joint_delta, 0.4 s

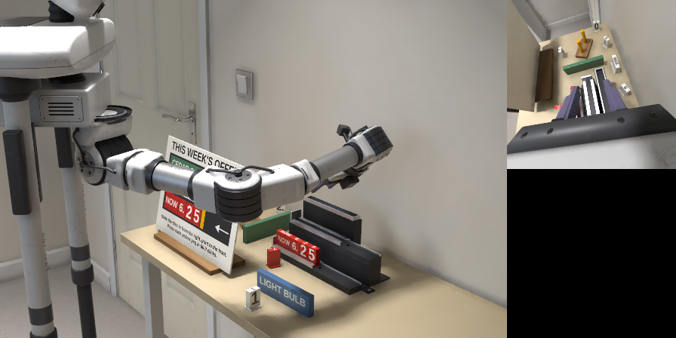R joints 37 86 -81 79 -46 92 -81, 738 158 186, -46 60 -65, 80 61 0, 44. Torso joints 673. Base. Camera 617 -1460 753, -3 95 -31, 100 3 0

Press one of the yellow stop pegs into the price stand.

R468495482608466380606500 T502 B500500500
